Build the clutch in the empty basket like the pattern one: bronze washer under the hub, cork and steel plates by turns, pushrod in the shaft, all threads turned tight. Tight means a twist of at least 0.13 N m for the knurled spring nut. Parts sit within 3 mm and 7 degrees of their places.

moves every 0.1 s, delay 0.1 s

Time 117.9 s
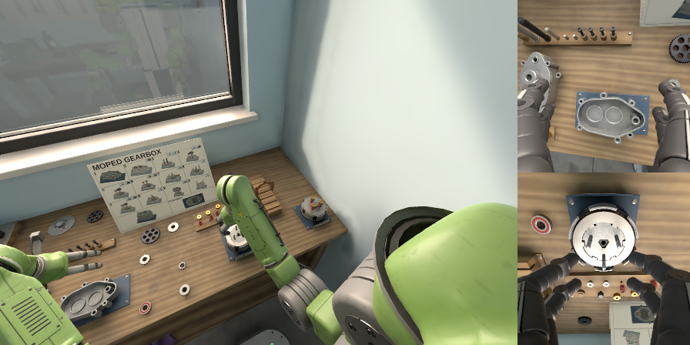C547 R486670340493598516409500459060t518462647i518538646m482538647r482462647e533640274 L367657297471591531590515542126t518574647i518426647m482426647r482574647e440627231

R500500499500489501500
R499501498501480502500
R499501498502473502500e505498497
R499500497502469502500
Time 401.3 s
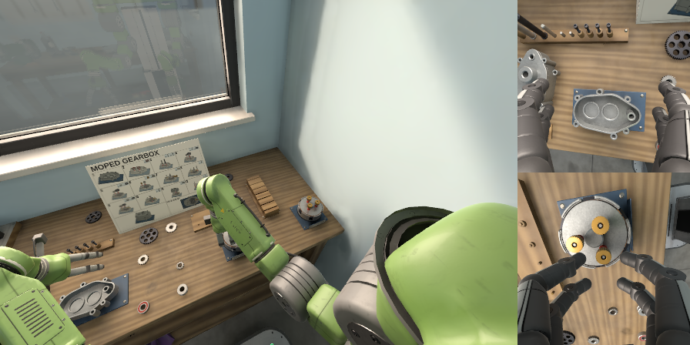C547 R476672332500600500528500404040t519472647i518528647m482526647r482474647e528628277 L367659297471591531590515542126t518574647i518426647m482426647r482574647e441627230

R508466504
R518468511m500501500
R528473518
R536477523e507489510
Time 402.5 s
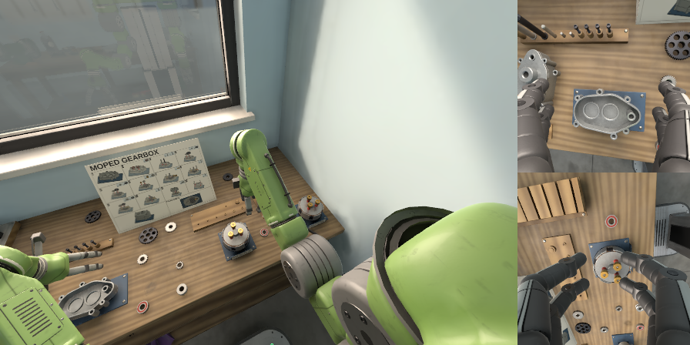C547 R500648347500600500528500404040t519472647i518528647m482528647r482473647e533612283 L367658297471591531590515542126t518574647i518426647m482426647r482574647e441627230

hold
hold
R501499499
hold
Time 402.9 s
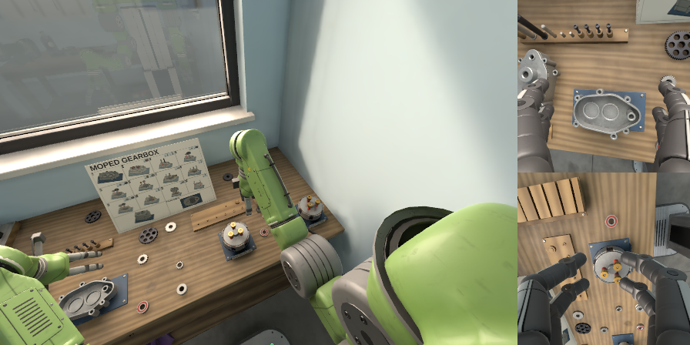C547 R500648347500600500528500404040t519472647i518528647m482528647r482473647e533612283 L367658297471591531590515542126t518574647i518426647m482426647r482574647e441627230

hold
hold
hold
hold
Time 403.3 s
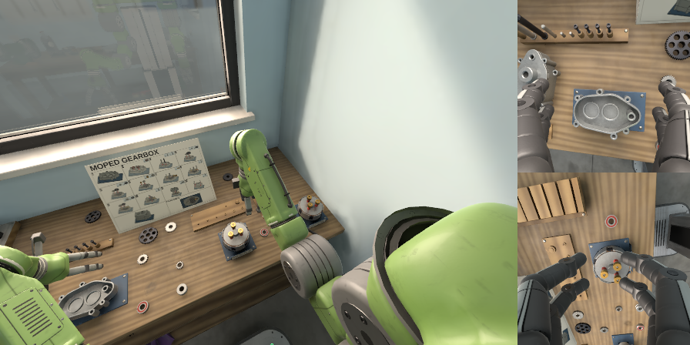C547 R500648347500600500528500404040t519472647i518528647m482528647r482473647e533612283 L367658297471591531590515542126t518574647i518426647m482426647r482574647e441627230

done
